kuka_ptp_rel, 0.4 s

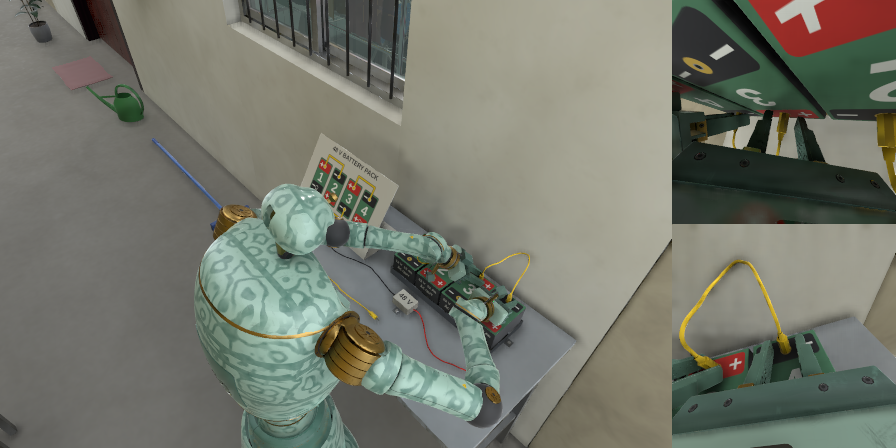R joints 58 47 -73 98 12 -63 -79, 651 -275 112, 91 -8 -41, -9 -100 0, 32. L joints 70 -9 -69 50 50 -47 -148, 651 -166 114, 57 -52 -63, 67 74 -1, 32. Torso joints 301. Base. Camera -252 -617 1265, 44 56 -70, 78 -63 -3

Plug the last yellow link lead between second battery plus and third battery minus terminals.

R: PTP_REL {A1 0.85, A2 3.90, A3 -0.87, A4 8.88, A5 6.57, A6 -4.43, A7 -4.18}
L: PTP_REL {A1 -1.22, A2 8.36, A3 0.12, A4 16.73, A5 2.93, A6 -12.51, A7 6.09}
